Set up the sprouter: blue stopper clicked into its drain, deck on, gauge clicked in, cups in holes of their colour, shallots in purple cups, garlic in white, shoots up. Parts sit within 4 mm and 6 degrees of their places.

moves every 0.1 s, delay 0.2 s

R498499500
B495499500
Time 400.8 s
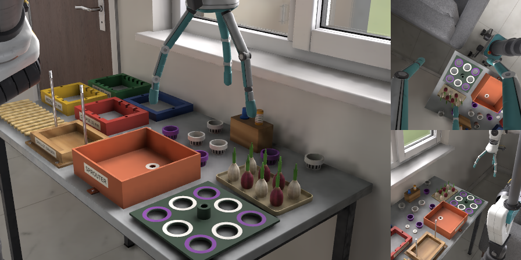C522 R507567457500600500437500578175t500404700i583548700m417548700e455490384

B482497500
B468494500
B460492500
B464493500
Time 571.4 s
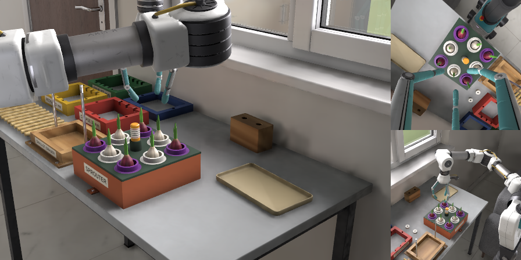C522 R474596547499600501426499567069t500459699i535520700m465520699e502541464

R496491496e499491497
hold
R499498500
hold
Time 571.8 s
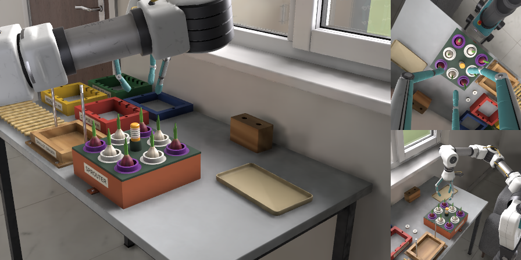C522 R471589543499600501426499567070t500459699i536520700m464521699e501534460

hold
hold
hold
hold
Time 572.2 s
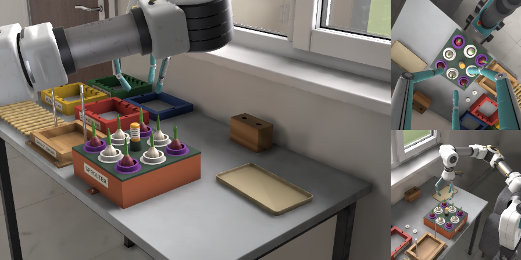C522 R471589543499600500426499567070t500459699i536520700m464521699e501534460

hold
hold
hold
hold
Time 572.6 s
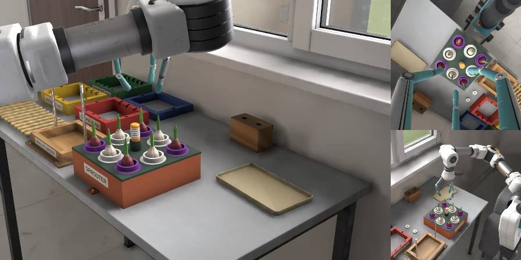C522 R471589543499600500426499567070t500459699i536520700m464521699e501534460

done
